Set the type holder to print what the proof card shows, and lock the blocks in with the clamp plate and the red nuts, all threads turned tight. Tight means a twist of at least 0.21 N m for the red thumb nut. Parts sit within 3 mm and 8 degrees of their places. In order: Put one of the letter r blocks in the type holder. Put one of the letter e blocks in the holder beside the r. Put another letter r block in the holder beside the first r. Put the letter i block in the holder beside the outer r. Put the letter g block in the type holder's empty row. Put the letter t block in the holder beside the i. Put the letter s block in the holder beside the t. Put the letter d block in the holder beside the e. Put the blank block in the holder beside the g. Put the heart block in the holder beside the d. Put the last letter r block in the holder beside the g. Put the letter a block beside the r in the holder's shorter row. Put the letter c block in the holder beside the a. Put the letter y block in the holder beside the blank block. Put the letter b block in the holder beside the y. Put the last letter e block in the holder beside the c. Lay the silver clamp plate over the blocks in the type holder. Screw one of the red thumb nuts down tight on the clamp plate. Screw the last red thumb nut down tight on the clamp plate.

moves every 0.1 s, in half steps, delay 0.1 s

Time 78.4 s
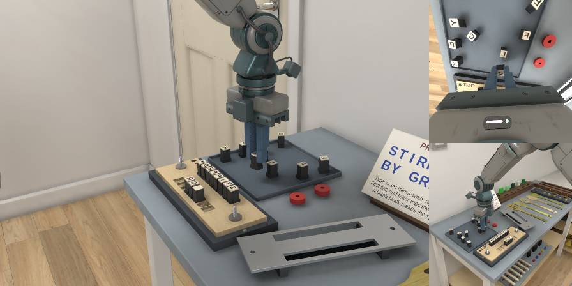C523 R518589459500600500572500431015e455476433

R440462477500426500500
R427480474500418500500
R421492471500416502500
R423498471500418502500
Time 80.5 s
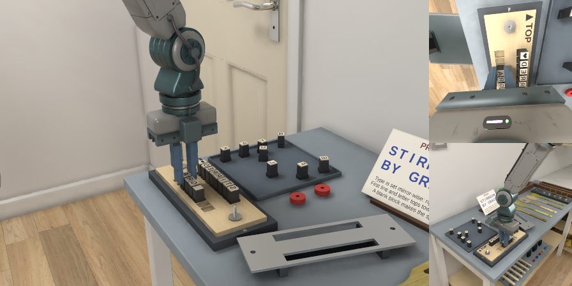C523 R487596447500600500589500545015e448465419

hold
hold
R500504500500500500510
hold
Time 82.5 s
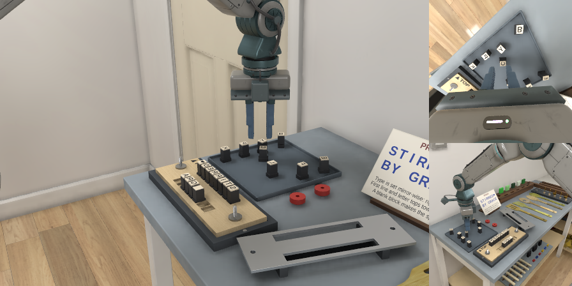C523 R524591481500600500599500489025e462488439

R502500502
R500498500500500500500
hold
hold
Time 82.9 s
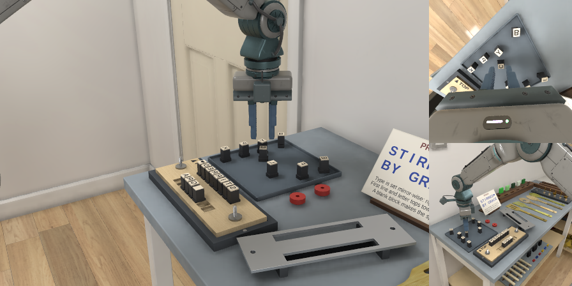C523 R524591481500600500599500489025e462488440

R500518500
R502534500
R502538500
R502530500
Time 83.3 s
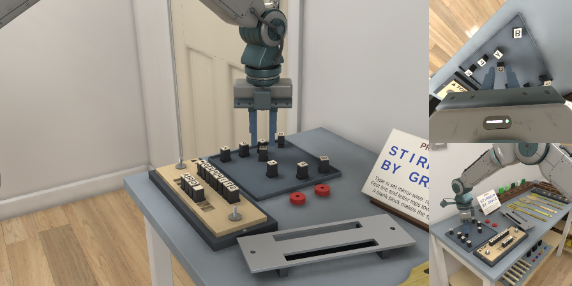C523 R525597481500600499599500489025e463491440

R500518500
R500510500502500500476
hold
R500500498500500500500
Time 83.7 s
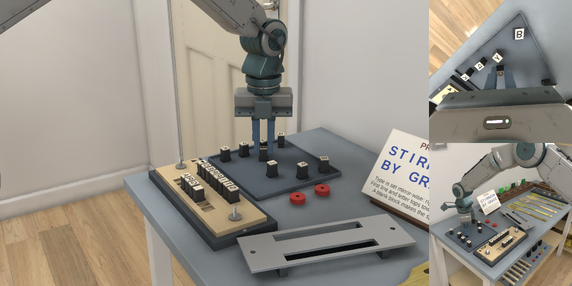C523 R525599481500600500599500489015e464493440

hold
R500496500
R500468500
R496440498500498500500
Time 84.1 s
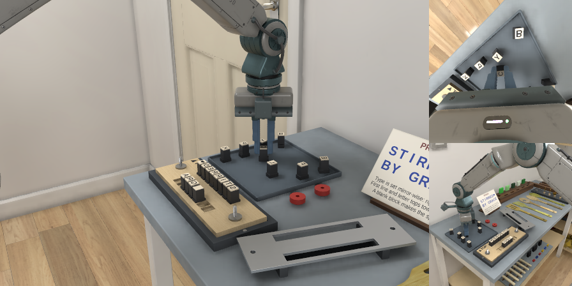C523 R525597481500600500599500489015e464491440

R474428481500486500500
R446438460500474500500
R424460441500468500500
R413482432500466500500e449428454
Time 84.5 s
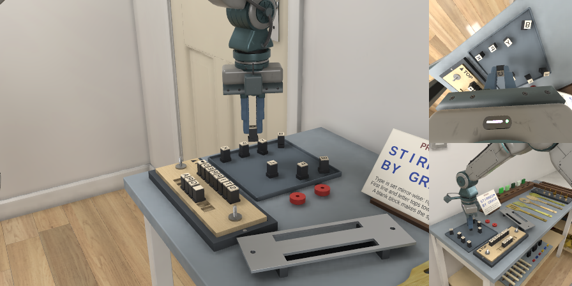C523 R514585474501600500600499505015e455476433

R409494429500464502500e451436456
R407498429500464502500
R411502432500466502500
R419506436500468502500
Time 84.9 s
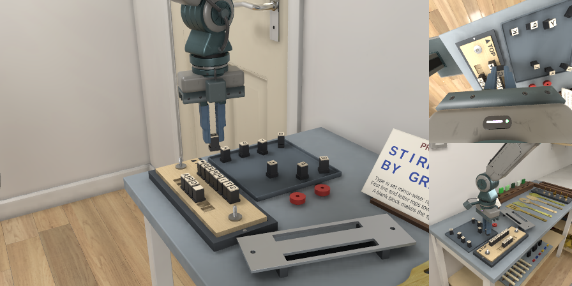C523 R495584459500600500595500531015e445464423

R437512453500474500500
R455518467500480500500
R478514483
hold
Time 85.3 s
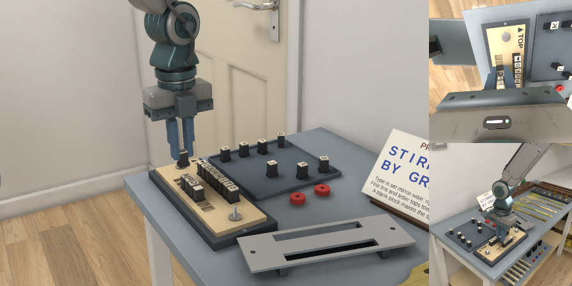C523 R485587451500600500590500544015e441460419

R500500500
hold
R500502500
R500518498
R500532498
R502534498
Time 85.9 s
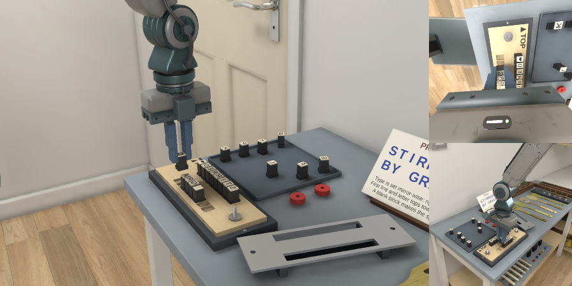C523 R485590451500600500590500544015e444462420

R500526498
R500518500
R500514502
R500512502
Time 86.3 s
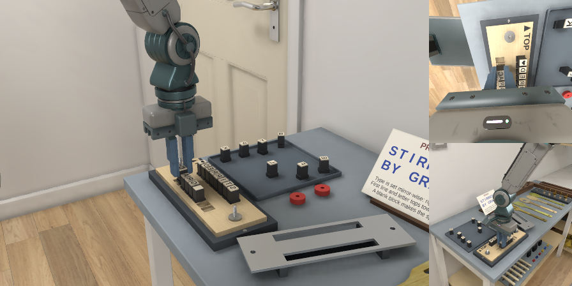C523 R485595451500600500590500544015e447464421

R500510500
hold
hold
R500504498500500500510
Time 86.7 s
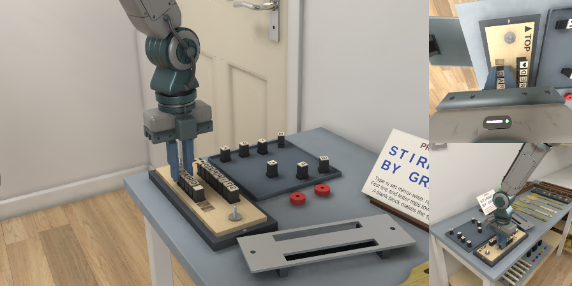C523 R485597451500600500590500544015e447465422

hold
R500502500
hold
R502484502500502500500
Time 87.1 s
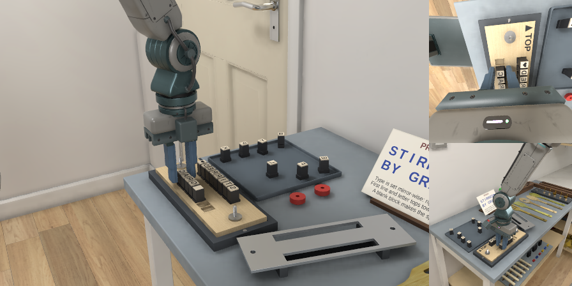C523 R485597451500600500590500544025e447465422

R505460507500508500500
R522452521500524500500
R545466543500546500500
R563486562500560500500
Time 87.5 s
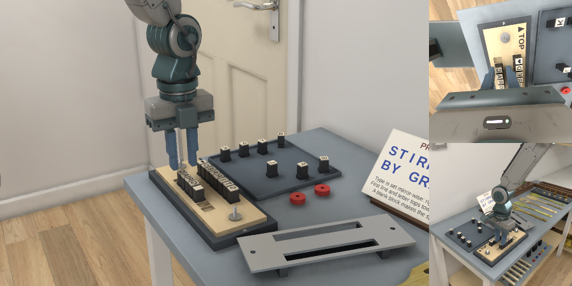C523 R488589454500600500595500532025e445463423

R569496568498566500500
R569500566498568500500
R569502568500568500500
R571502568500566500500
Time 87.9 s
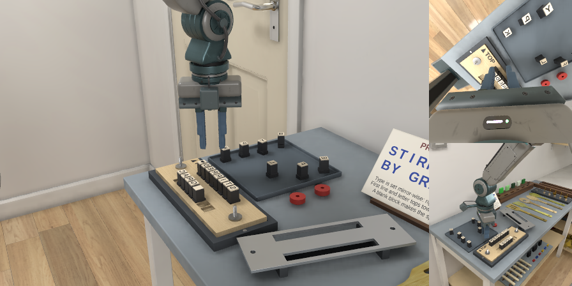C523 R503588468500600500599500483025e450472435

R571500568500566500500
R567502566500566498500
R563506562500562498500
R554512552500554498500
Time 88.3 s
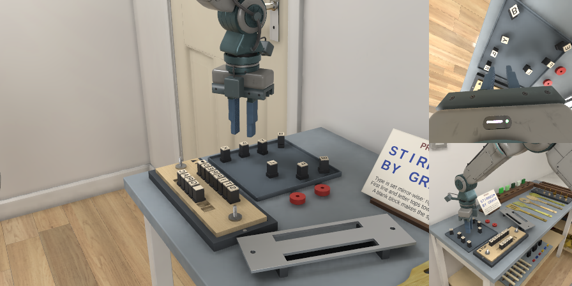C523 R519589484500600500576500435025e455485446

R540518539500542500500
R524514523500526500500
R509506509500512498500
hold
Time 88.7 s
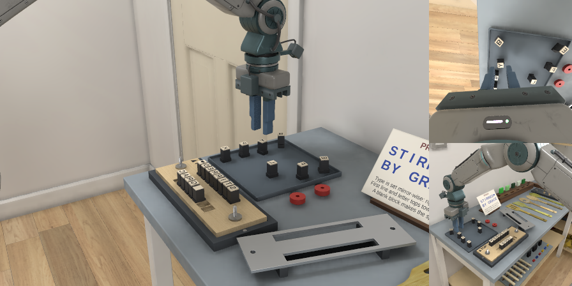C523 R525591490500600500560500420025e458493451

hold
hold
R502518498
R502534498
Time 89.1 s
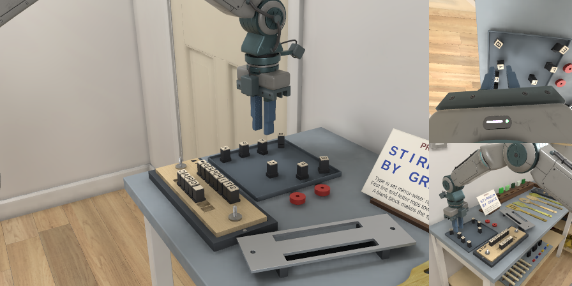C523 R525592490501600500559500420025e458493451

R500538500
R498530500
R498520500
R500510498500500500476
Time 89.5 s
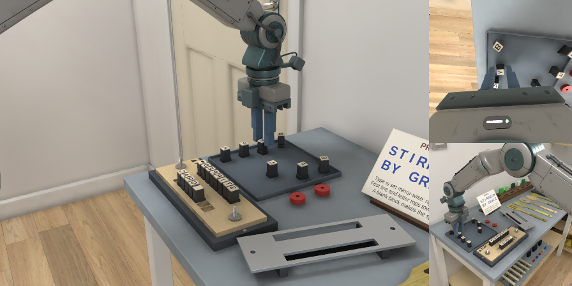C523 R525599490500600500560500420025e460497452

hold
hold
R500500500
R500494500
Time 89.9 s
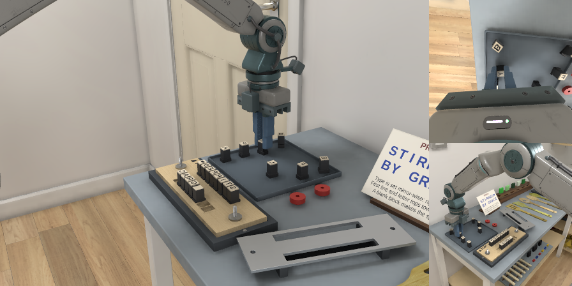C523 R525600490500600500560500420015e460497452

R500466500
R498436496500504500500
R487428474500528500500
R474440447500556502500
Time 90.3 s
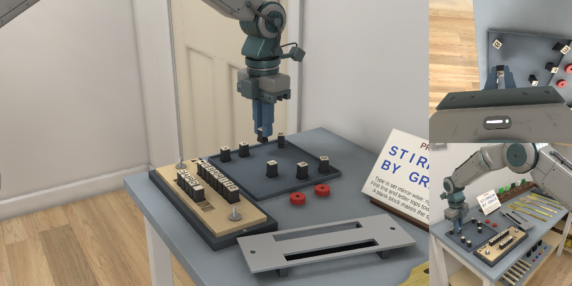C523 R524589488501600500552500415015e456490450

R462462425500570502500
R455482414500572500500
R454494408498572500500
R454498408498574500500
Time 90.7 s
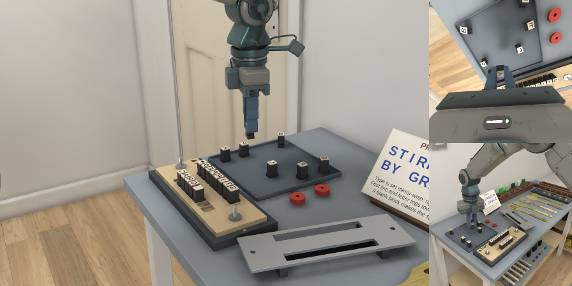C523 R515584470501600500502500400015e448476444

R454500408498574502500
R454498408500574502500
R454498408500572500500
R454500408498572500500
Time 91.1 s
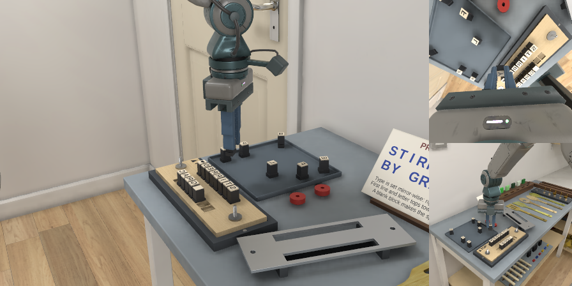C523 R505584450500600501449501414015e441467439

R456502412498570500500
R459506419498566500500
R467512436500554500500e491492495
R479518455500540500500e500502502
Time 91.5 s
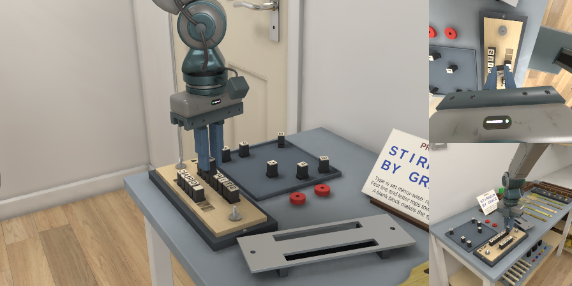C523 R496586433500600501415501447015e437463436

R490514479498520500500e502504502
R497504492
R500498500500500500500
hold
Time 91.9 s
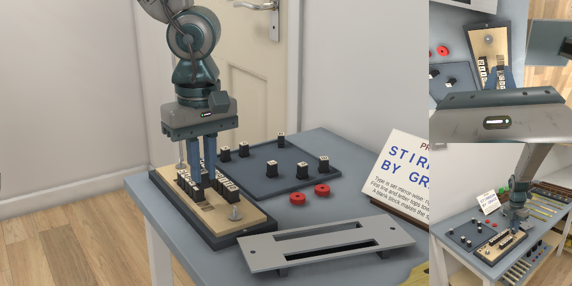C523 R495587431500600500410500456015e437463436

R500504500
R498518502
R496532504
R496534504
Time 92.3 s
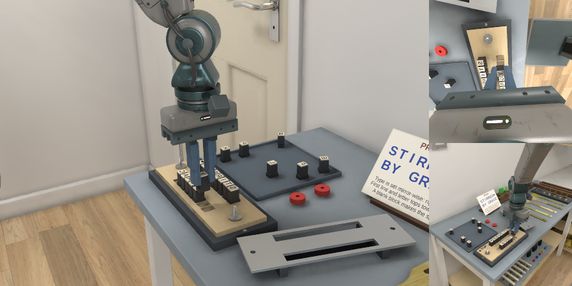C523 R495591431500600500410500456015e439465437

R496528502
R500518500
R500514498
R502512498
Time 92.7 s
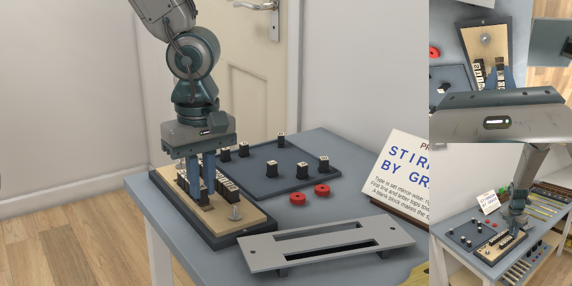C523 R494596431501600500410501455015e442467437

R500510500
hold
hold
R500500500500500502510
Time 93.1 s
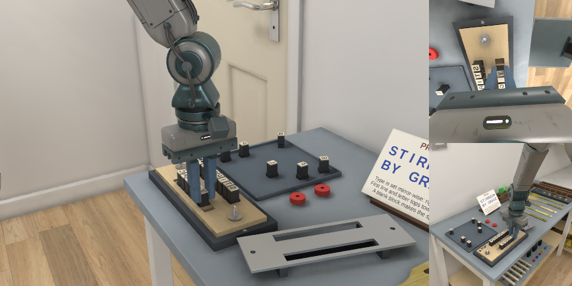C523 R495597431501600500410500455015e443468437

hold
R500500500500500500500
hold
R500496500
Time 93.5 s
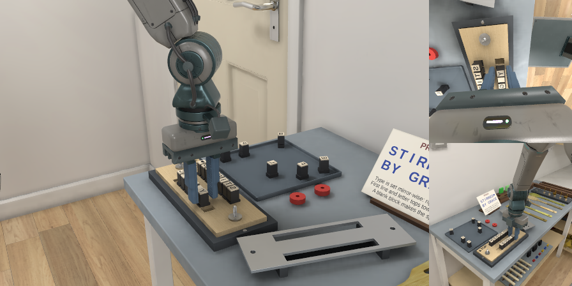C523 R494597431500600500410500455025e443468437

R504474504500496500500
R510452517500490500500
R529456548500478500500
R548476578500468500500
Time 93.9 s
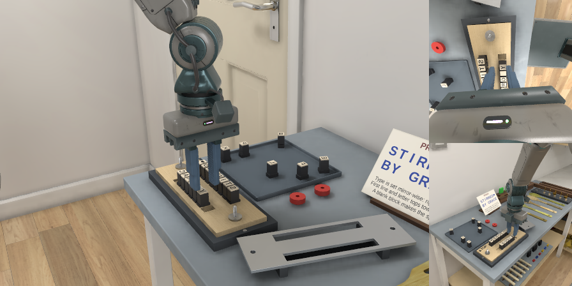C523 R499589438500600500416500445025e439465438

R558494593500462500500
R559500597500460500500
R559500597502460500500
R559502597502460500500
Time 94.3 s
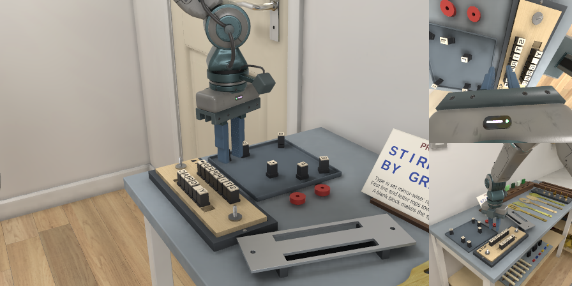C523 R510588456500600500433500426025e444473446

R557502597502460500500
R557502597500460500500
R559500597500460500500
R560502595502460498500
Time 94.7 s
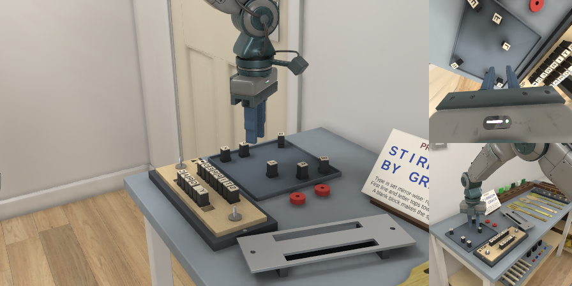C523 R523588477499600499458499409025e452486452

R558504591502462498500
R553506584502466500500
R541514567502472500500
R527518545502480498500
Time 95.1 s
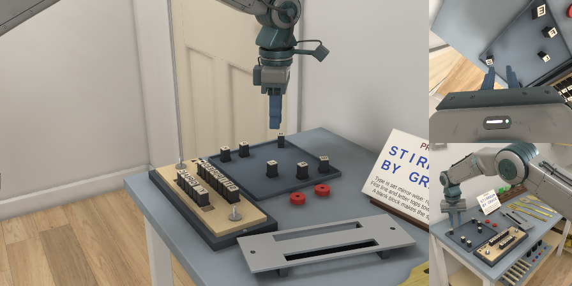C523 R534590495499600500483499402025e460504457

R515510524500490498500
R505502509500496498500
hold
hold
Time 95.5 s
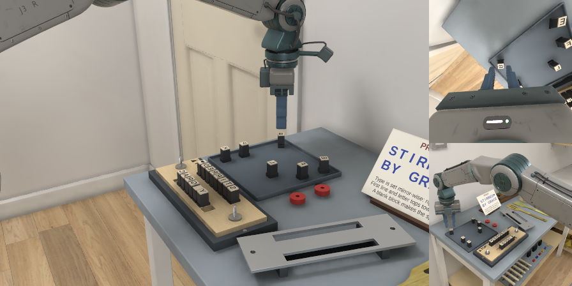C523 R535591498500600500488500401025e461509458

hold
hold
R500518498
R500534498
R498538498
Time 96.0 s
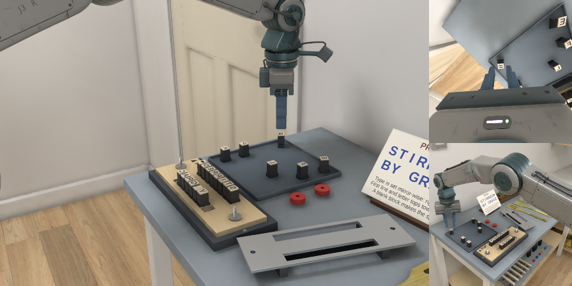C523 R535594498500600500488500401025e462510458

R498530500
R500520500
R500510500500500500476
R500502498
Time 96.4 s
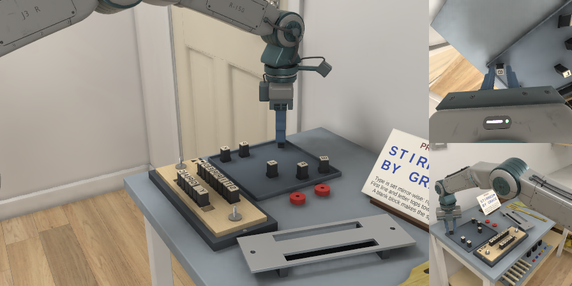C523 R535600498500600500488500401022e462512459

hold
hold
R500494500
R500468500
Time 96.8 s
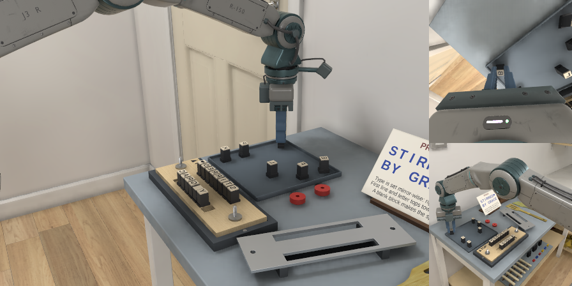C523 R535599498500600500488500401015e462512459

R498440498500494500500
R488432479500474500500
R477440457500452502500
R465458436502438502500
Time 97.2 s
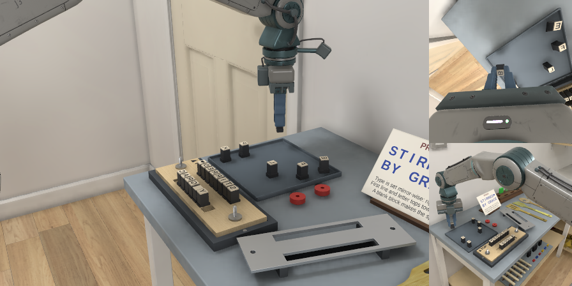C523 R532585491500600500512500401015e459500455

R458478423500432500500
R455492416500430500500
R455498416500430502500e480434449
R455500416500430502500
